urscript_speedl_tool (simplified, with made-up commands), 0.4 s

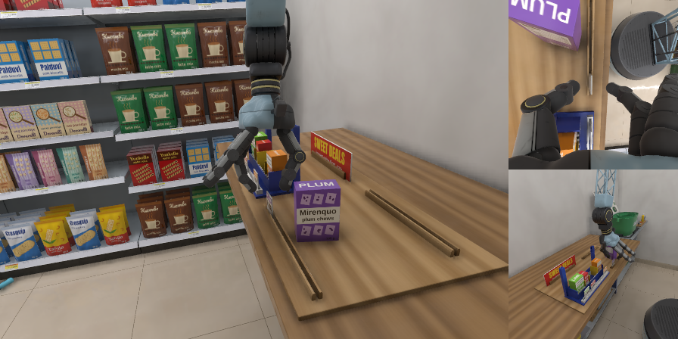R 12 238 551, -4 95 -31, -98 -10 -18, 47, tips 0 -37 176, 30 121 160, 0 34 178, -30 122 159. Camera 1126, -3 36 93, 100 7 0

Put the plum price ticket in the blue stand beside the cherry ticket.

speedl(in_tool([-0.010, -0.003, 0.028, 0.00, 0.00, 0.00]), a=5)
rq_move(220)
set_thumb([0.000, 0.025, 0.000])
set_index([0.000, 0.000, 0.000])
set_middle([0.000, -0.027, 0.000])
set_ring([0.000, 0.000, 0.000])
